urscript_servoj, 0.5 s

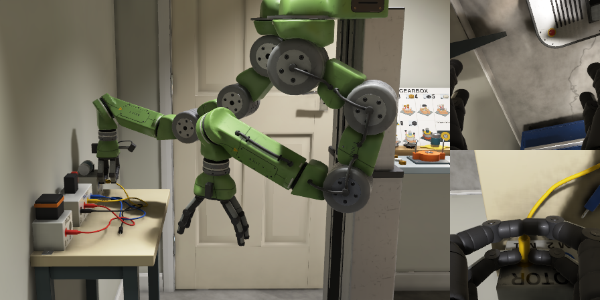R joints 26 39 10 54 134 129 19, 591 -442 34, 0 0 -100, 1 100 0, 0, tips 17 -6 128, 18 4 127, -18 10 130, -18 -12 131. L joints -21 -62 63 116 124 148 121, 259 112 75, 3 -9 -100, -93 35 -6, 126, tips 18 74 147, 18 -74 147, -18 -74 147, -18 74 147. Torso joints 661. Base. Camera 283 1347 550, -4 -97 -22, -100 4 1
servoj([0.4480, 0.6778, 0.1764, 0.9492, 2.3324, 2.2560, 0.3237]) # right
rq_move(255) # right
set_thumb([0.017, -0.006, 0.128]) # right
set_index([0.018, 0.004, 0.127]) # right
set_middle([-0.018, 0.010, 0.130]) # right
set_ring([-0.018, -0.012, 0.131]) # right
servoj([-0.3580, -1.0892, 1.0975, 2.0286, 2.1650, 2.5858, 2.1168]) # left
rq_move(0) # left
set_thumb([0.018, 0.074, 0.147]) # left
set_index([0.018, -0.074, 0.147]) # left
set_middle([-0.018, -0.074, 0.147]) # left
set_ring([-0.018, 0.074, 0.147]) # left
set_torso([0.661])
set_base([0.000, 0.000, 0.0000])

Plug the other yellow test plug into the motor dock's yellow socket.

servoj([0.4481, 0.6689, 0.1842, 0.9553, 2.3203, 2.2732, 0.3180]) # right
set_thumb([0.019, 0.016, 0.112]) # right
set_index([0.018, -0.027, 0.100]) # right
set_middle([-0.018, -0.020, 0.101]) # right
set_ring([-0.018, 0.020, 0.102]) # right
servoj([-0.3593, -1.0917, 1.0922, 2.0364, 2.1669, 2.5830, 2.1200]) # left
set_base([0.000, 0.000, -0.0013])
